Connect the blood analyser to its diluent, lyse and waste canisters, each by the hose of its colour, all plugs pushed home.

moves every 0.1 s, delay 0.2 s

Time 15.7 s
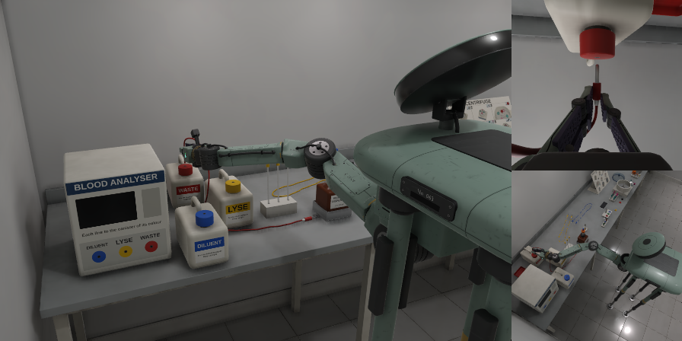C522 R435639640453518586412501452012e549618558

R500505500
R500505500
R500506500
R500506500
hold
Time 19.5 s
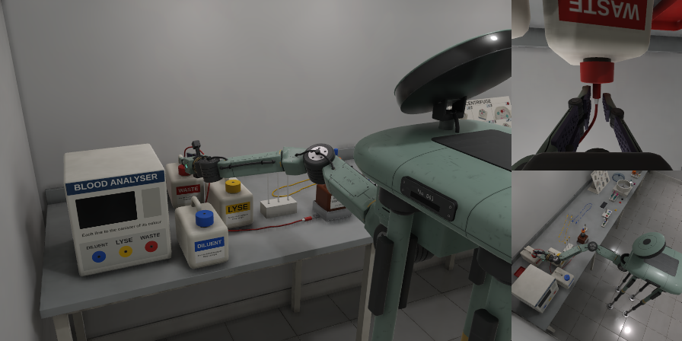C522 R435648640452517586413501451027e549623559

R501500499500500500503
R505498495
R511495489500500500506
R517490480497500501500
R520487473492499502505
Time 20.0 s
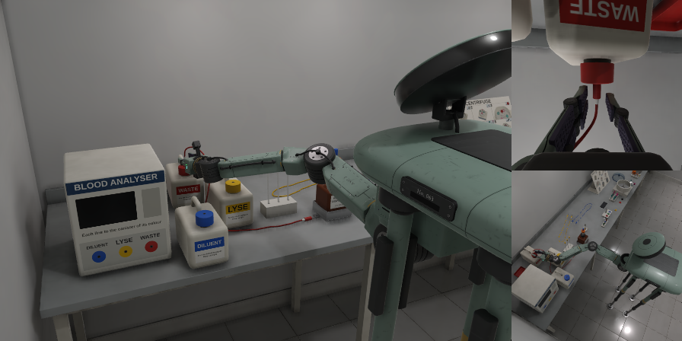C522 R436648639452517586413501451031e551621560

R519483467480501507500e533484507
R518483465469503512500e531499510
R518482464462507517500e526503509
R521484467461512519500
R523483469461517520500
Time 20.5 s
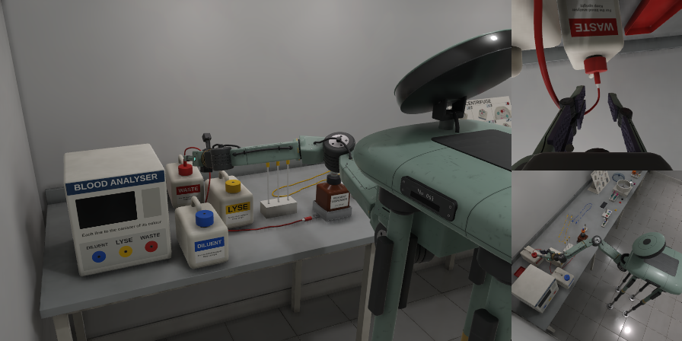C522 R446641623451536579413475457038e567616564

R525486472461521519500
R527488478462523516500
R531489482462525514500e507496500
R535490486464527513500e510495500
R539491490466530513500e514496501
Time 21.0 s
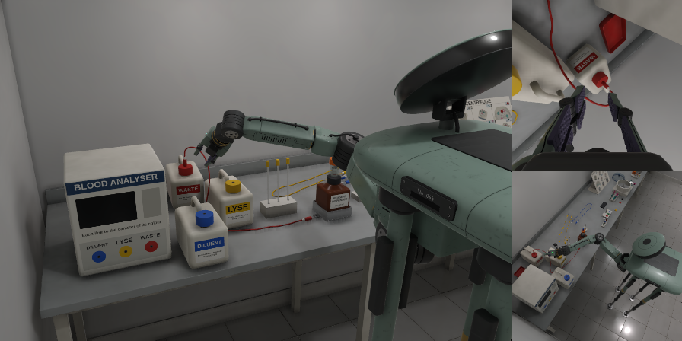C522 R458633610457568559424437516038e572614565

R543494494469533512500
R545496496473535511500
R547498498476537511500
R548500500478539511500e531501502
R546503500481539510500
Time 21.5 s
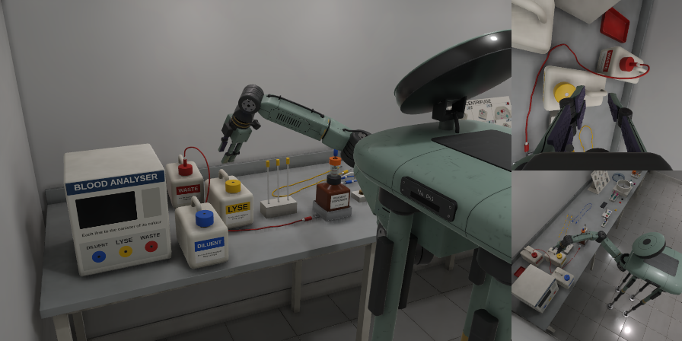C522 R479630606465586539466450580038e583614566

R545505499483539509500e531501500
R545509498483541509500e533499498
R543512499484541509500e533500497
R541515498485542508500e530503497
R540518498486542507500e527506497
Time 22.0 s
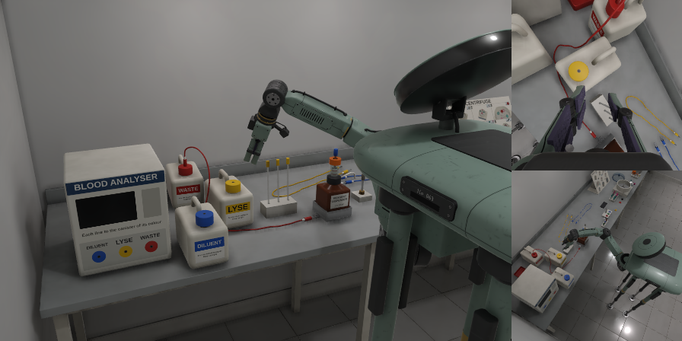C522 R502632605473591532535478591038e600614566

R537520498488542506500e524506497
R537523499488544505500e523508497
R534525500489544505500e520507497
R531527501490543504500e517507497
R529529502491544503500e515506497
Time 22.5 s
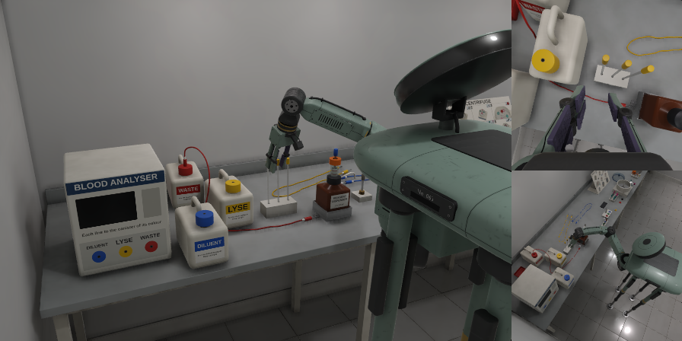C522 R522642604484595527590502544038e613618564

R527530503492545502500e511506498
R525530504493545501500e508506499
R522530504494545499500e503504500
R520530504496546497500e500493498
R518531504497546496500e494489499
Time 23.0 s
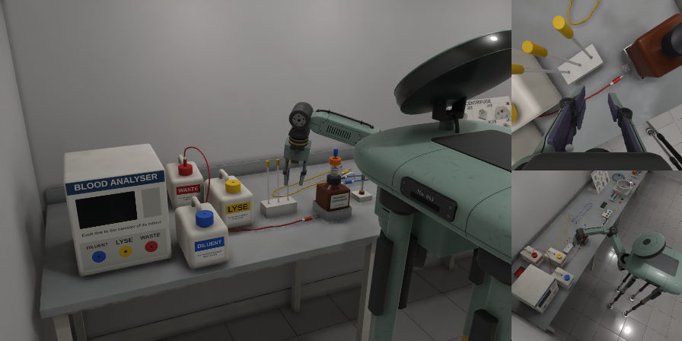C522 R536657606499598520594508468038e618621563

R515528503498541496500e493494501
R511528502498534496500e492504504
R507527502499523497500e495509504
R504524501500511499500e499510503
R501515500500504500500
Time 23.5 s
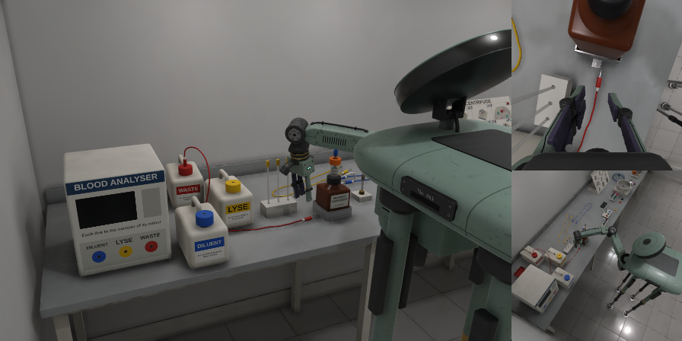C522 R543672608516598510551500414038e615620564

hold
hold
hold
R500510500500501500495
R499521500501502499490
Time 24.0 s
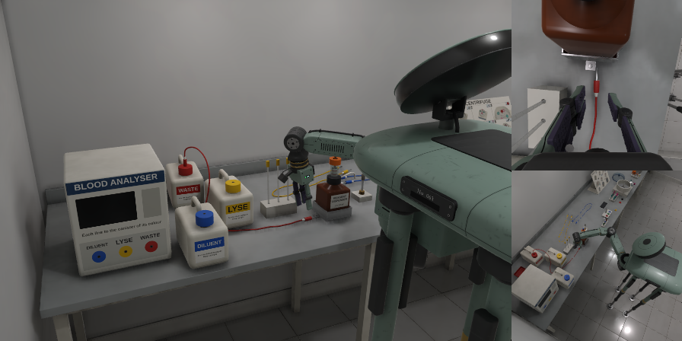C522 R544677608517598509545500411038e615622565

R499529500
R499528500501501499491
R500522500
R500515500500500500500
R500508500e500501500
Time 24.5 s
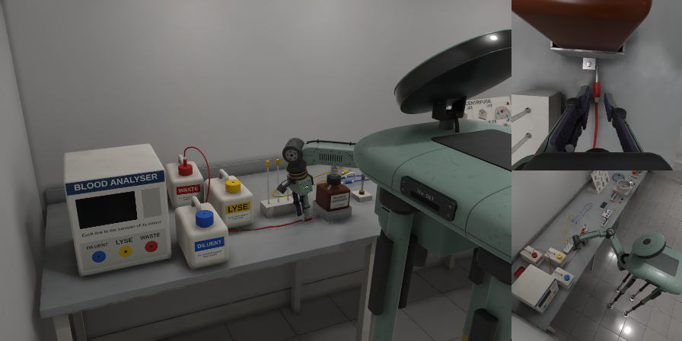C522 R544689608519598509543500410025e615628566

R500504500
hold
hold
R500502500500500500475
hold
hold
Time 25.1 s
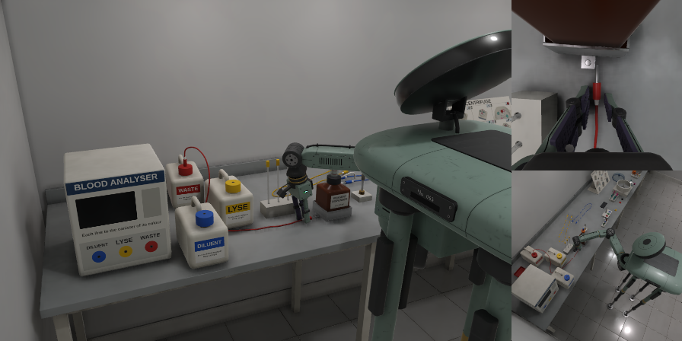C522 R544691608519598510543500410025e615629566

hold
hold
hold
hold
hold
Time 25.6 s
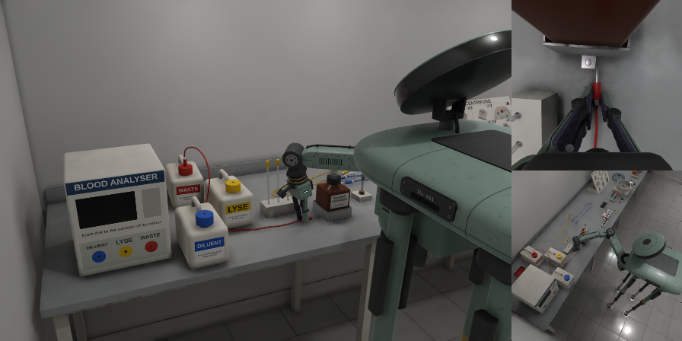C522 R544691608519598510543501410013e615629566

hold
hold
R500489499
R498477496
R492468488500500503500
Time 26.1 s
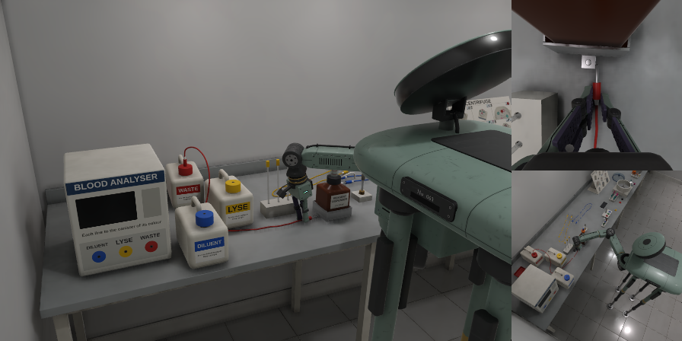C522 R544691608519598510543501410012e615628566

R484468478500499506500e504486496
R476471467500499510500e508489495
R469475459500499514500e509495496
R465480454500498515500e507502498
R463482453500498515500e502503500
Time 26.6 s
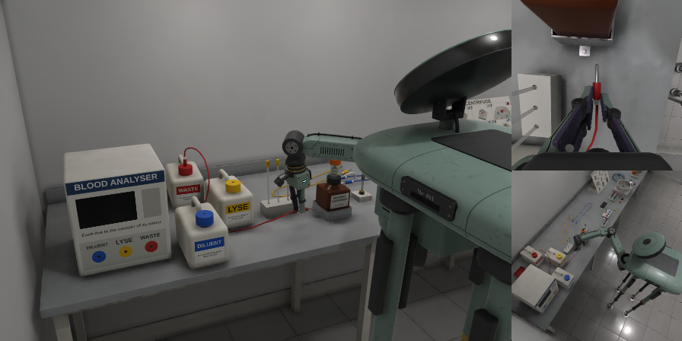C522 R536676597509599510544506410012e618623564

R461485453500499514500e496503502
R459486453499499514500e491501503
R460489453500497512500e489500504
R461490451501495512500
R464492450502491509500
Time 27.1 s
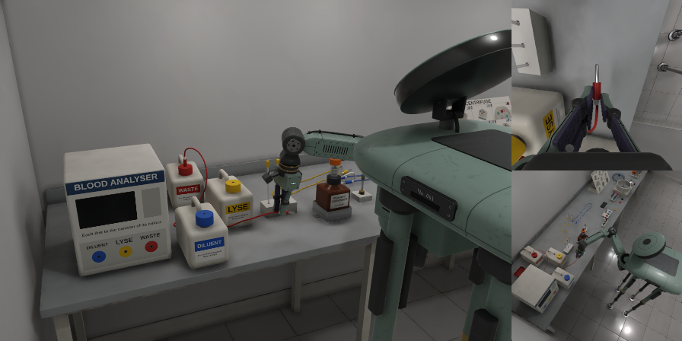C522 R517668573484598511544517412012e615623565

R467494448503487507500
R470497447505483504500e471494505
R472499447506481502500e466491504
R472501449507480500500e460489503
R469503452507479500500e455490501
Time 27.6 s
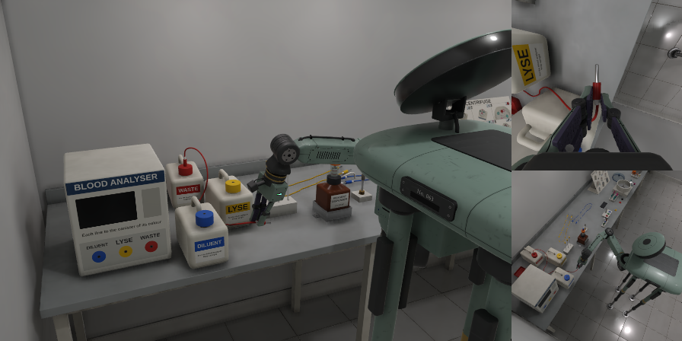C522 R500665547470595512559528424012e601621567

R463505454507480499500e447489498
R459506458507481498500e440490494
R454506463507483497500e436490489
R450507467507483495500e433493484
R448509470506484494500e433497479
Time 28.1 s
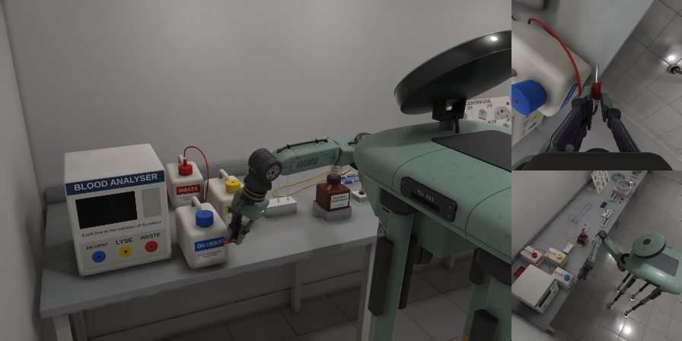C522 R482667524468594513581534453012e573615565

R446510474506483493500e435501475
R446510480506482493500e440504472
R446510486507481492500e444508470
R450511494506480490500e451509469
R454511501506478488500
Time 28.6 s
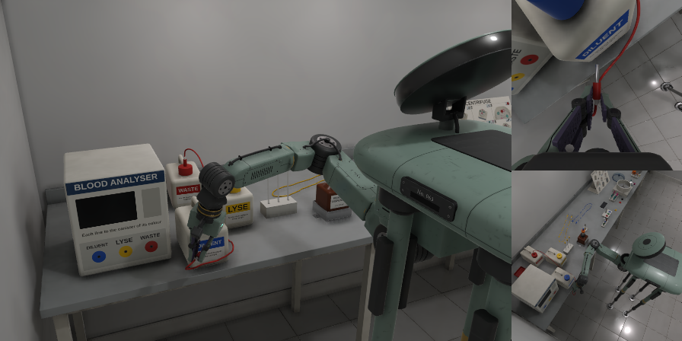C522 R455672510476596515595526483012e540615552

R461509510505476487500
R469508515504476488500
R476507520503478490500
R480505522503482493500
R486503522501489497500e492503493
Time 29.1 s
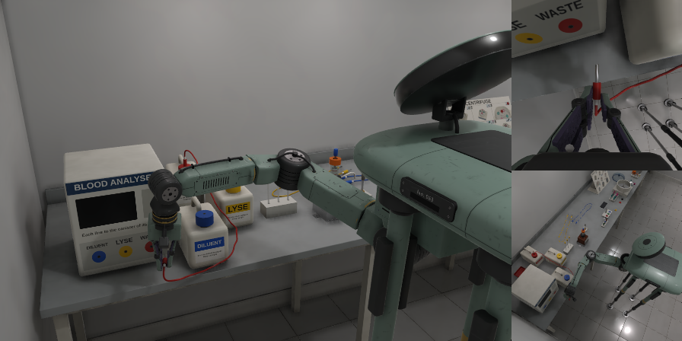C522 R434676512491598517597505524012e522621537

R491501519
R496499512
hold
R499500501501500500500
hold
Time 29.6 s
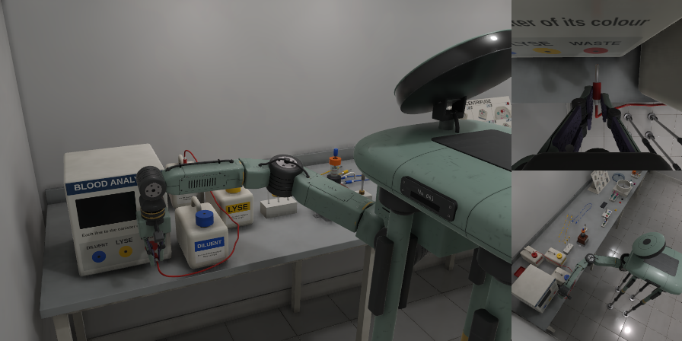C522 R429677521493598517593500537012e520623536

R500500500
hold
R498499503499499500500
R496499506498498500500
R495500508
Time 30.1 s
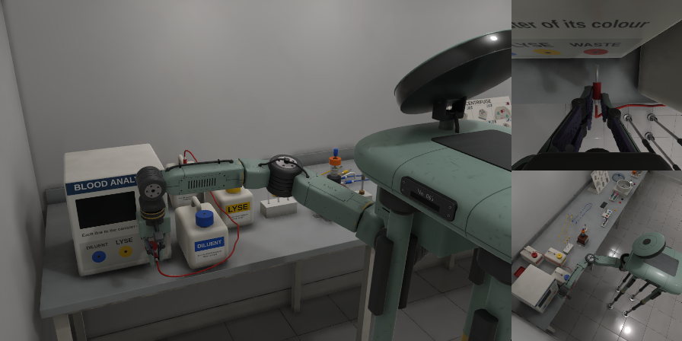C522 R429677521493598518593500537012e520623535

R496501509
R497500509
R497500507
R497500506
R497500505
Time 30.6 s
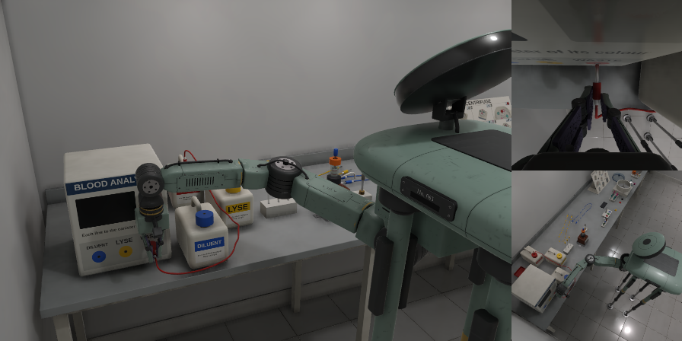C522 R427677525493598516592500538012e519624535

hold
R499500501
R500500500
hold
R500500501
R499500504
R498500509501501500500
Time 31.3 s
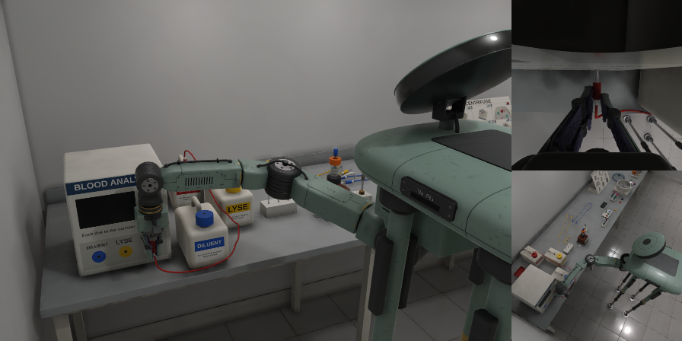C522 R426677527493598517592500538012e519624535

R497501513502501501500
R496501516503501501500
R496500520503501501500
R497500519503502501500
R497500523504503502500e503496502
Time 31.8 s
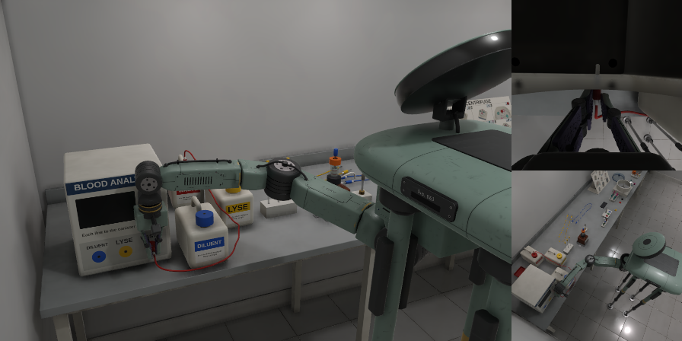C522 R425677529493598517592500539012e518625534

R497500527
R497499529505503502500
R497500531506504502500
R500499522
hold
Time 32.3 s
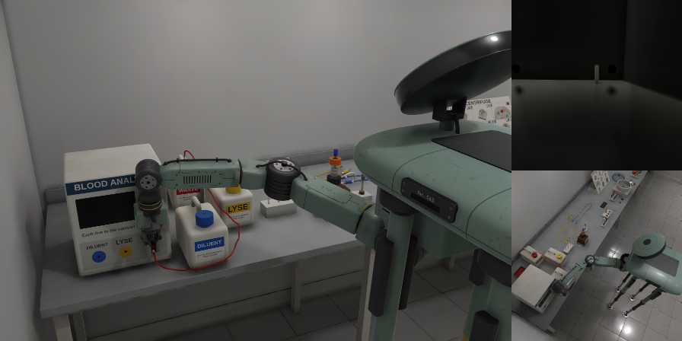C522 R424677532493598517593501538013e518624534

hold
R500499526506504502500
R500499528507505502500
R500499529
hold
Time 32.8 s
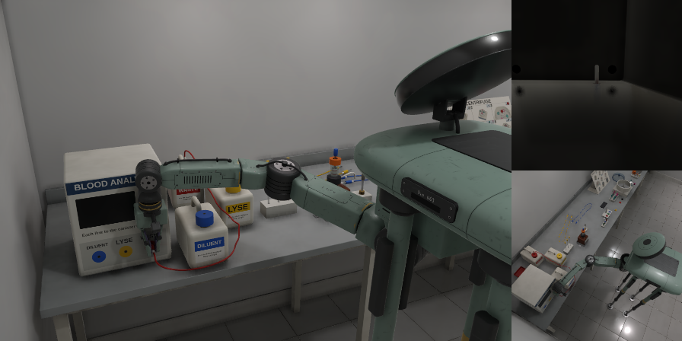C522 R424677533491598518593501537013e519624534

hold
R501499531507505501500
R501499533508506502500
R501499534
hold
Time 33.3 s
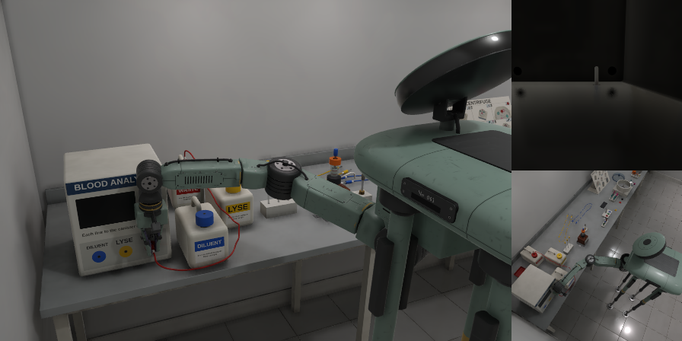C522 R424677533491598519593502537012e519624535

hold
R500500523507504501500
R500501513506503501500
R499501505504502500500
R499502501503501500500
R500502500
hold
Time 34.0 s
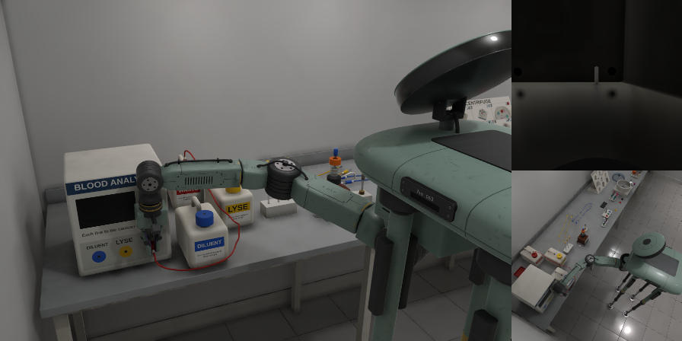C522 R424677533491597521593501537012e519624535

hold
R500501501500501499515
hold
R500501500500500500500
Re501496501
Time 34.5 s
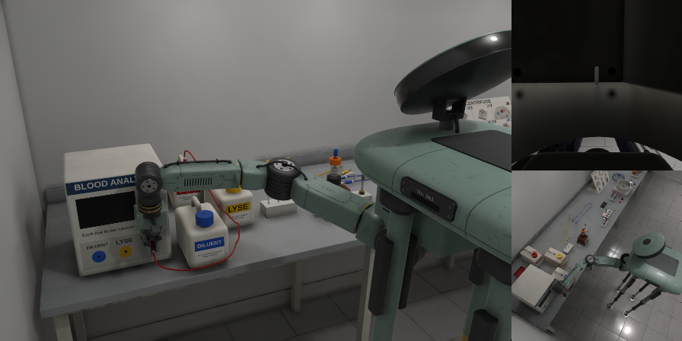C522 R424677532491597522593500536019e518625534

R501498499500500500503
R503489493
R507478488500500501504
R516463489499499503500
R525455494498499505505e528473521
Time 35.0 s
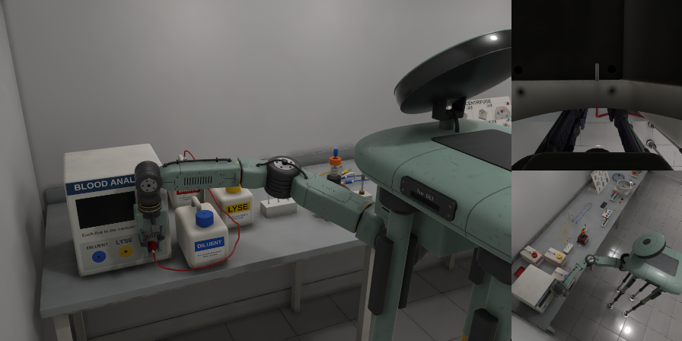C522 R425673530491597522593501537033e519621534

R535451503498500507500e541469529
R542451510498501509500e552474535
R548457519498502509500e554490539
R552464525498504508500
R555473531498505507500
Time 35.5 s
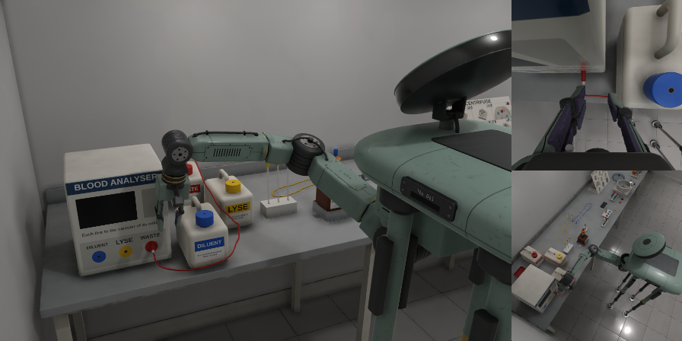C522 R443650532478595520592514536038e540610549

R556480534498505506500
R559485538498505505500e567502524
R558490539498506503500e565503518
R558493540499507502500e562505513
R558495541500507501500e561508509
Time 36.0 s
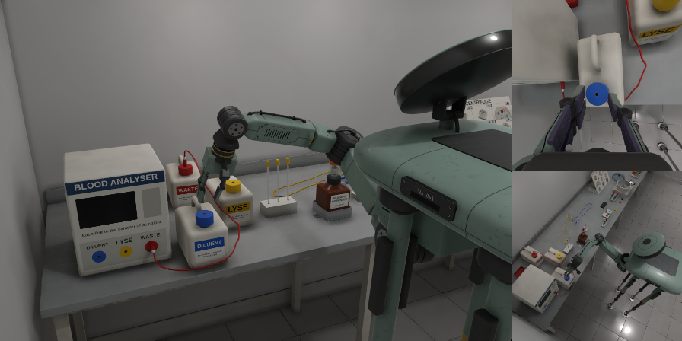C522 R472640549469593520593525528038e573610563

R558497542500508501500e560509505
R558498542500509500500e557509501
R557497543501510499500e554502495
R557496542502510497500e550497490
R556495541503509496500e545497488
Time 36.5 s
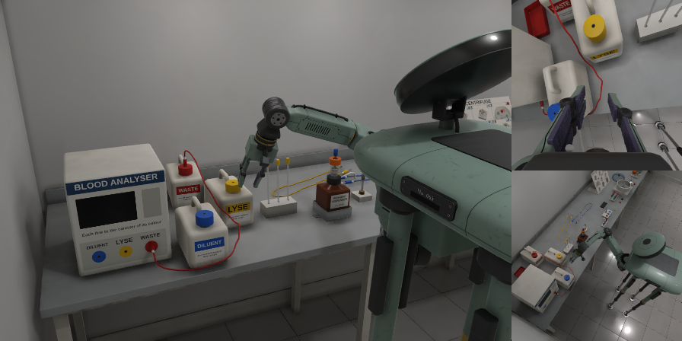C522 R501638570470592525595527514038e603614565

R556494541503509496500e541499487
R557493542503508496500e539502487
R556492541503507496500e534502487
R553492538503507495500e529500487
R549493534503506494500e523498488
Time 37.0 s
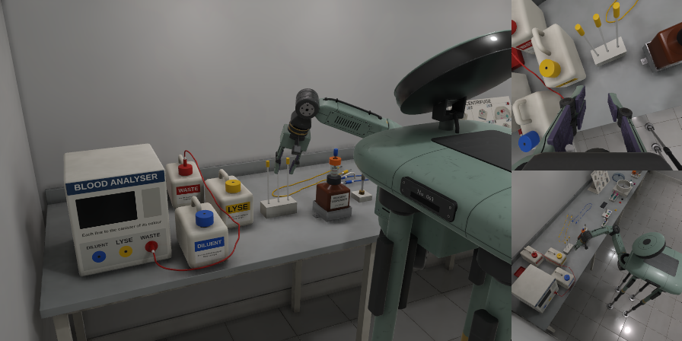C522 R529635591480592533598521502038e624614559

R539494528e517498490
R530495522502502497500
R516497512
R506498504
hold
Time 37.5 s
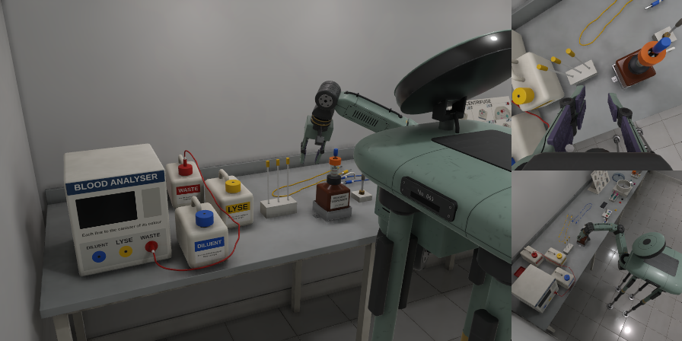C522 R547632604487592537599515496038e633614554

hold
B503499500
B511496500
B524491500
B537485499
B547481499
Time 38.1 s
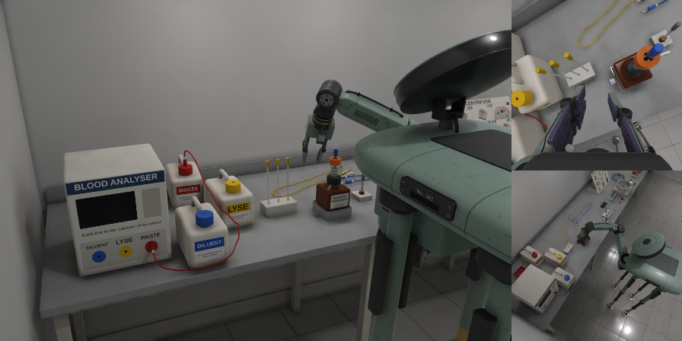C522 R547631606487592538599515496038e633614559

B555478499
B559476500
B561475500
B561475499
B557477499
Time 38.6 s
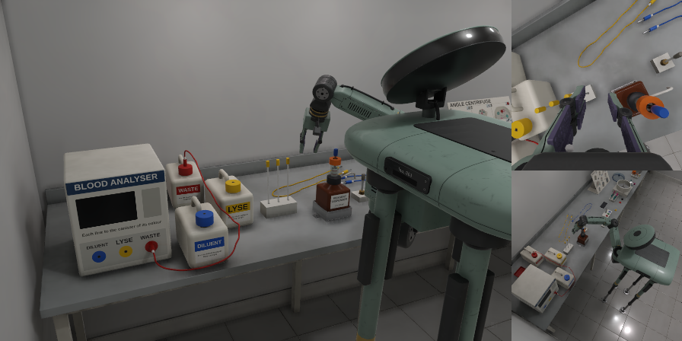C522 R548632634488592537599515496038e633614589

B551480499
B542484500
B530488500
B518493500
hold
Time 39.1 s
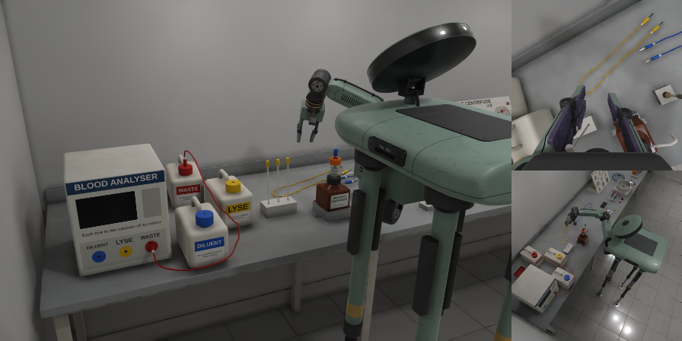C522 R548632663488592537599515496038e633614615

hold
hold
hold
hold
hold
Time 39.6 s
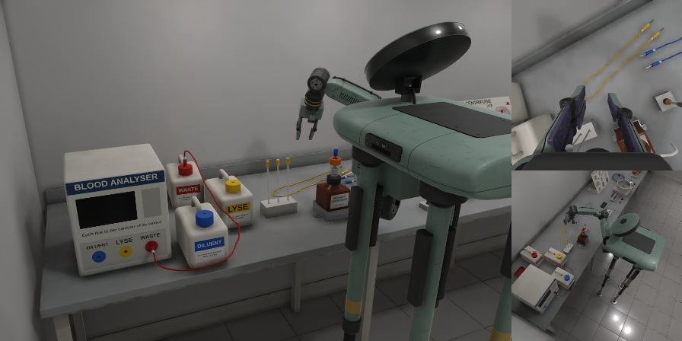C522 R548632666488592537599515496038e633614616

R507502509500502501500
R515505519500504502500
R525510531499508502500
R530512538497512502500e506508499
R535513544496514502500e504505499
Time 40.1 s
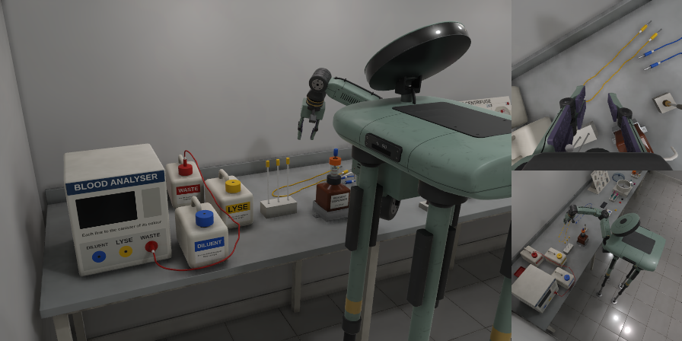C522 R552633671488592538598517492038e635617616

R538514548496515502500
R540516548496515501500
R540518548496515500500
R540520547496515499500e488505509
R540523545495515498500e484504510
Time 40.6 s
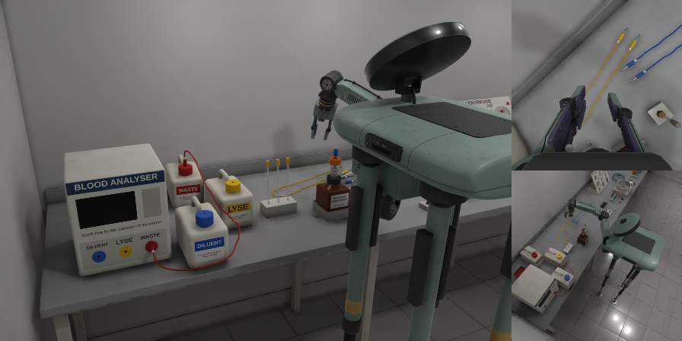C522 R570640694493594533593518467038e634620618

R538528541495516498500e481503511
R538535538494517497500
R535540532494518496500
R531544526494518496500
R524543518495516495500
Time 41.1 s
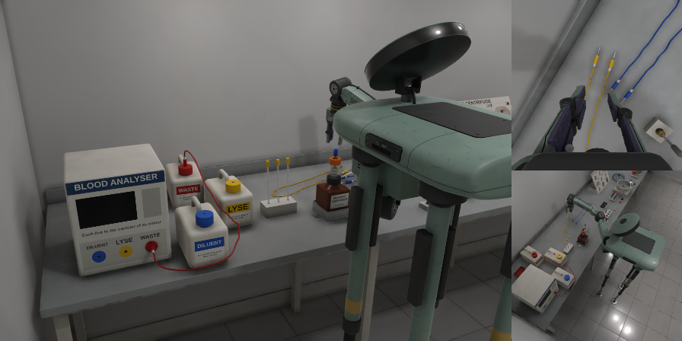C522 R590655716504597523580510441038e622624625

R518541513496513495500
R509534507498507496500
R503527503499503498500
R501514501
hold
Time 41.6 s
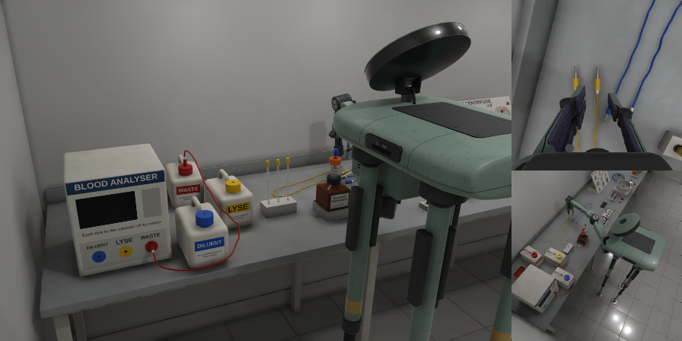C522 R600674723514598513566500425038e614632629

R499500500
hold
R500502500500500500495
R500510499e505502498
R499520499501500499491
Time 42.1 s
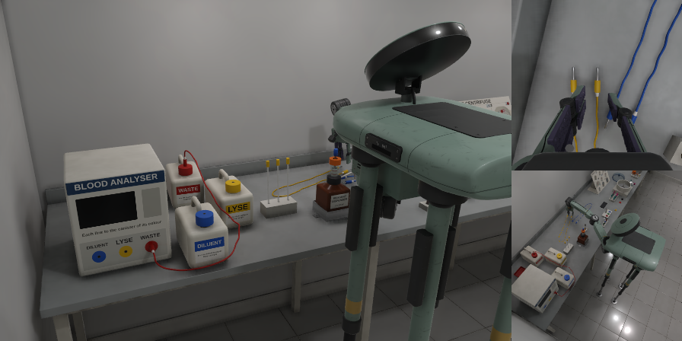C522 R600677723515598513565500424038e614633629

R500527499
R500529499501500499496
R500522500
R499514500
R500507500
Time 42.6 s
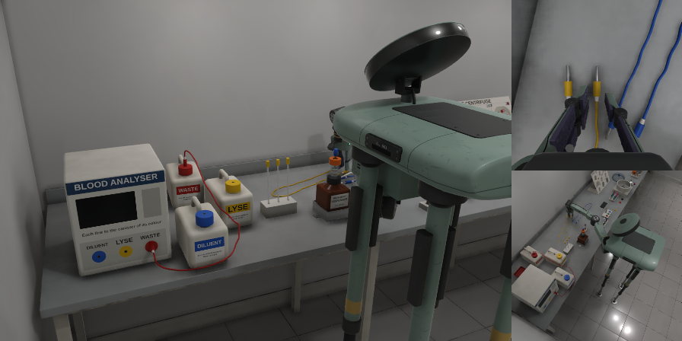C522 R600688723516598514565500424025e618639629

R500504500
R500502500
R500502500500500500475
hold
hold
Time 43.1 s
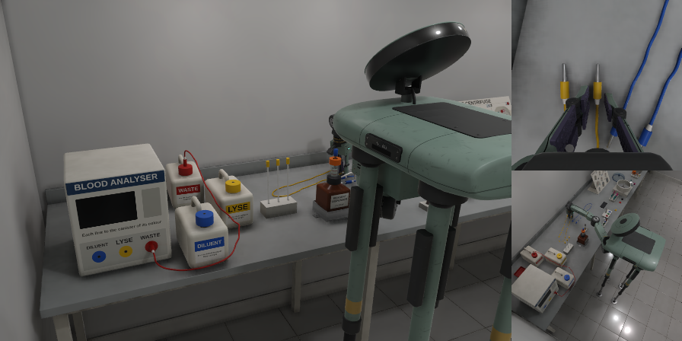C522 R600691723516598514565500424025e618640628

hold
hold
hold
hold
hold
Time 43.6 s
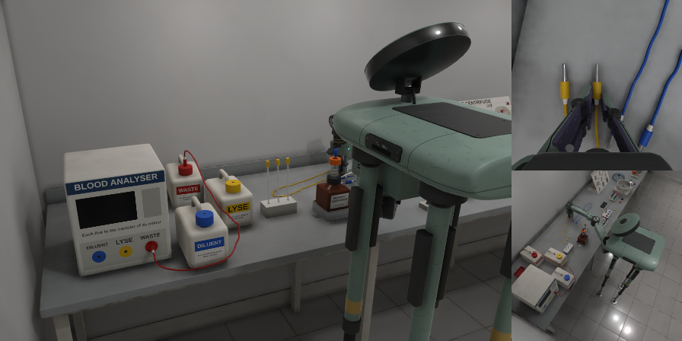C522 R600691723516598514565501424013e618640628

hold
hold
R500489498
R498476494
R493466484500500502500e516482492
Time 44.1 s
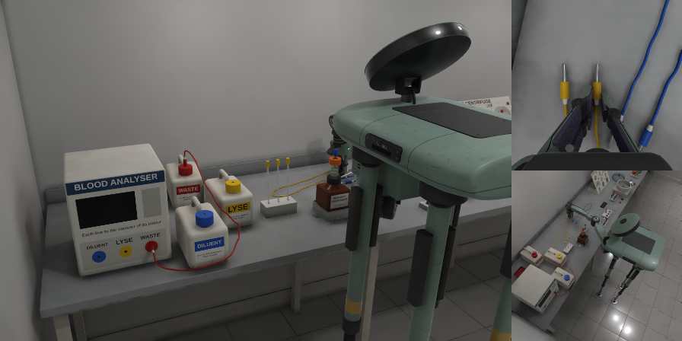C522 R600691723516598514565500424012e618639628

R487466473500500504500
R483469464501499507500
R478471459502498509500
R473471455502498510500
R467469454502498511500e528497482
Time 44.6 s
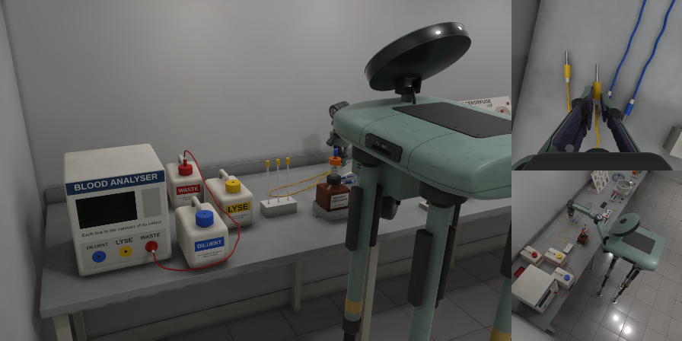C522 R594675711510598517566506425012e632633622

R462467455502498510500e519492486
R459466458502499509500
R456465462502499508500
R454464466502499507500
R450463470502498506500e486484507
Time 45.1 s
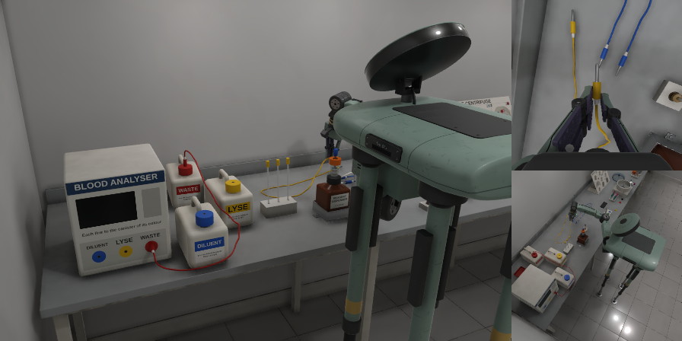C522 R576659688493597522566521428012e641631616

R448462472501499506500e479480510
R449464475501499505500e476478510
R448464476502499505500e474480510
R447464478504499506500e473480509
R446466479506499507500e473480507
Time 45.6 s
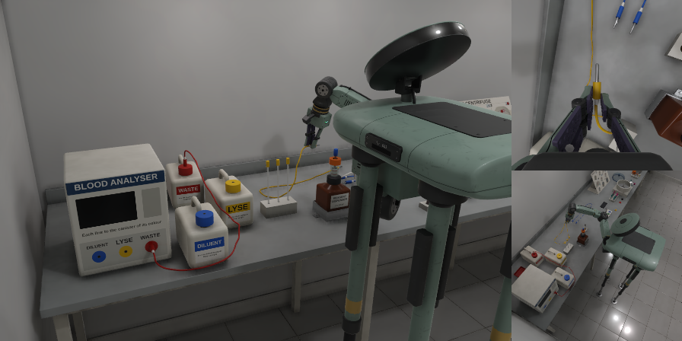C522 R551640674484595525565530430012e631621620

R445466481507499508500
R443467481507499508500
R443469482507499508500
R441472482508499509500e467482504
R441474482508499509500e467482502
